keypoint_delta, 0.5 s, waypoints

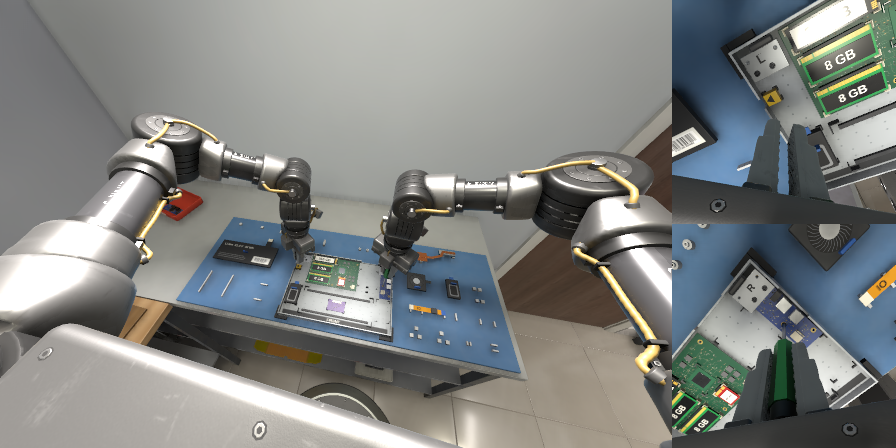R 151 576 336, 0 100 0, 71 0 -70, 16. L -117 594 395, -8 99 -6, 61 0 -79, 9. Base. Head 14 48. Camera 692, 0 74 67, 100 0 0

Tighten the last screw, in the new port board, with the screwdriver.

R500503500532500494468500507 L500500501503500496498500503 B500500500 E499500
